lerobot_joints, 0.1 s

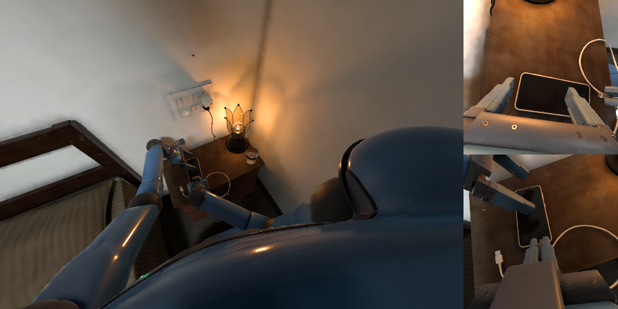R joints -45 -1 98 -33 -69 52, 480 19 651, 68 -4 -74, -6 -100 0, 10. L joints -6 36 47 35 -85 92, 616 30 648, -7 -57 -82, -100 3 7, 94. Torso joints 513. Base. Camera 95 -26 1426, 51 -20 -84, -36 -93 0
{"right_j1.pos": -44.5, "right_j2.pos": -1.2, "right_j3.pos": 98.0, "right_j4.pos": -32.8, "right_j5.pos": -68.9, "right_j6.pos": 52.3, "right_grip.pos": 10, "left_j1.pos": -6.0, "left_j2.pos": 36.3, "left_j3.pos": 46.6, "left_j4.pos": 35.4, "left_j5.pos": -84.9, "left_j6.pos": 91.5, "left_grip.pos": 100, "t1.pos": 513.2, "forward.pos": 0.0, "left.pos": 0.0, "turn_left.pos": 0.0}

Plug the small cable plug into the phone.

{"right_j1.pos": -46.8, "right_j2.pos": -3.1, "right_j3.pos": 98.1, "right_j4.pos": -32.4, "right_j5.pos": -66.3, "right_j6.pos": 51.8, "right_grip.pos": 0, "left_j1.pos": -6.3, "left_j2.pos": 37.4, "left_j3.pos": 41.1, "left_j4.pos": 35.7, "left_j5.pos": -81.0, "left_j6.pos": 89.3, "left_grip.pos": 100, "t1.pos": 513.2, "forward.pos": -0.1, "left.pos": 0.0, "turn_left.pos": 0.0}
